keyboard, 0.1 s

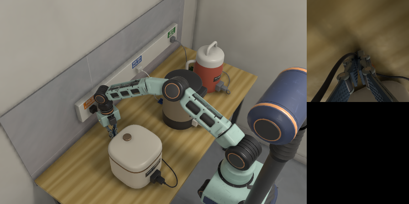R -190 1249 926, 12 99 -13, 83 -2 56, 3. Base. Camera 1273, 0 73 69, 100 -1 0

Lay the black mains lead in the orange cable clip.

> d2 s1 q1 x3
